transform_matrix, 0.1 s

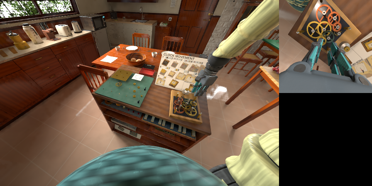R 524 -444 168, 0 1 -100, 100 -1 0, 26. Base. Camera 131 -10 606, 70 -8 -71, -11 -99 0
matrix: 0.011 1.000 -0.003 0.524 1.000 -0.011 0.009 -0.444 0.009 -0.003 -1.000 0.168; gripper: 0.026
base: 0.000 0.000 0.000

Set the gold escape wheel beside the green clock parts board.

matrix: 0.053 0.999 -0.004 0.510 0.999 -0.053 0.002 -0.463 0.002 -0.005 -1.000 0.160
